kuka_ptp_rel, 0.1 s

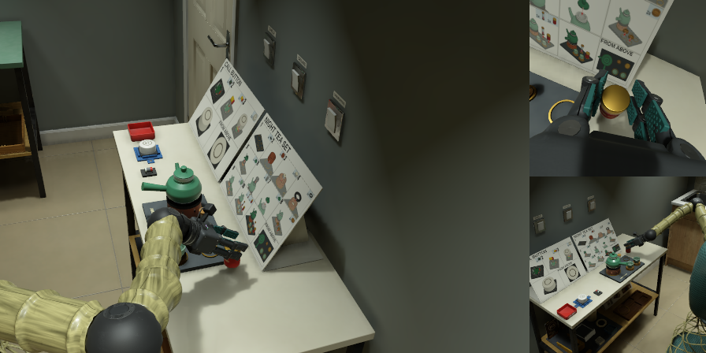R joints 127 60 46 129 38 60 93, 752 -302 100, 81 -8 -58, -10 -100 0, 43. Torso joints 488. Base. Camera 124 -1215 1099, 51 65 -57, 82 -57 7

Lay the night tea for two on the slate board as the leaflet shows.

PTP_REL {A1 -0.53, A2 -2.12, A3 1.20, A4 0.54, A5 0.80, A6 1.74, A7 1.83}
GRIP(34.2)
